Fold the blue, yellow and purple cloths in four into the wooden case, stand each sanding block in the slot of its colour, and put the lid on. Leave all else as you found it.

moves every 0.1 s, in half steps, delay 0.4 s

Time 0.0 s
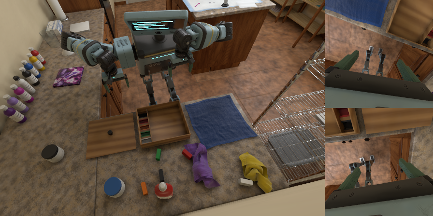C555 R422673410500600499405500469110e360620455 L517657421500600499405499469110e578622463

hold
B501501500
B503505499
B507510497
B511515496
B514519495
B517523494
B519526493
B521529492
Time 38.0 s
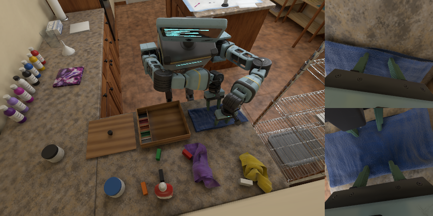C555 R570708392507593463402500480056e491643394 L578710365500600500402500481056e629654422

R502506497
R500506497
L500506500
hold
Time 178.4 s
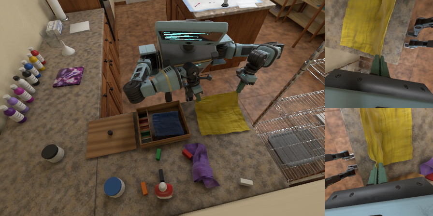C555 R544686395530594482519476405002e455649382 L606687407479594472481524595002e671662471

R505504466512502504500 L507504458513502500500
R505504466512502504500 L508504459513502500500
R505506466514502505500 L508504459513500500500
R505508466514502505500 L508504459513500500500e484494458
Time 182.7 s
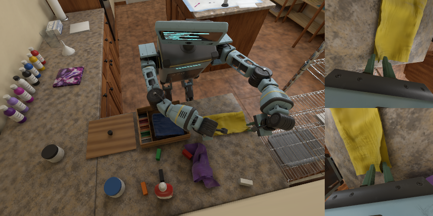C555 R551706353514592536508535407022e482665381 L615707356480592534491464593022e630663414

R501486496494500501500 L501486496494500498500
R501492496 L501494498
L501498498
hold
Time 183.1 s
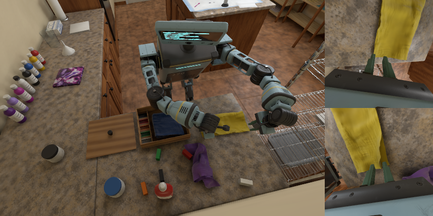C555 R551701351512595529509528404022e483661381 L615702354483595527491471595022e632660415

hold
R502498507494506501532 L497498500500494497532
R504496515490514500500 L493496500498488496500
R505494521486520499500e460488493 L488492499496484495500
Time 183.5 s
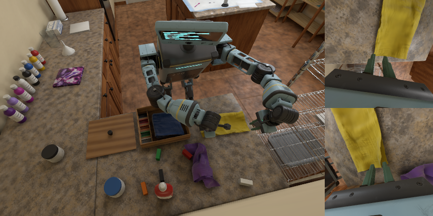C555 R551699350512596527508526404022e483660381 L616700354483596524491474596022e632659416

R508492526482526497500e454484495 L485490496496480492500e506488505
R507490530480530497500 L485490496497478490500
R507490530480530497500 L484490498496476492500
R509492529480528497500 L484492498496476492500
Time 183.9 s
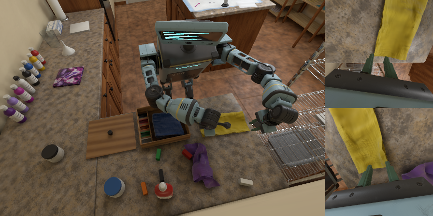C555 R552698352514597521502520402052e477658380 L614699353484596522485475596043e633658417

R509490529481528499500 L485490496494478491500
R507488530481530499500 L485490496494478491500
R506490529480530497500 L485492496496478492500
R506490529480530497500e498470506 L484492498496478492500
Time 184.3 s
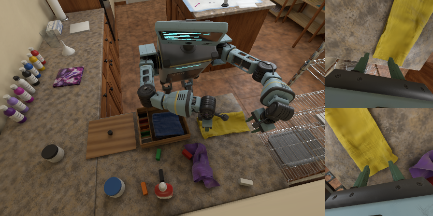C555 R553697358518598504483507402054e471656380 L611697353487598518469479593054e634656417

R507488528481528499500 L484492498496476492500
R509488529481528499500 L486494499496476492500
R510490527480530497500 L484494498496478492500e496488499
R511494523480530497500 L484496498496478492500e496488499
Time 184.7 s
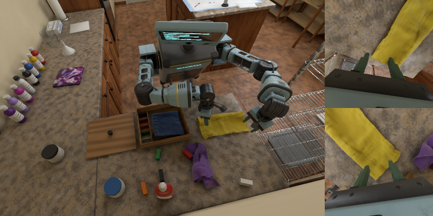C555 R555694365518597484461492408054e468651380 L608695352491599512452485587054e635655418

R515494521481530499500 L484496498496476492500e494488498
R517496517486528495500 L480498500498474493500
R520498517492526491500 L477496501498470496500
R521500515494526488500 L473498500500466497500
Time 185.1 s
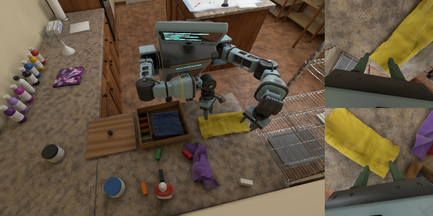C555 R556692371514593465442480421054e471645382 L605693352496600507437492577054e634653418

R523502512498526486500 L469502502501464498500
R526504509498524486500 L470504503500464500500
R528506509497524488500 L470506503498464499500
R530506507498526486500 L470508503498464499500
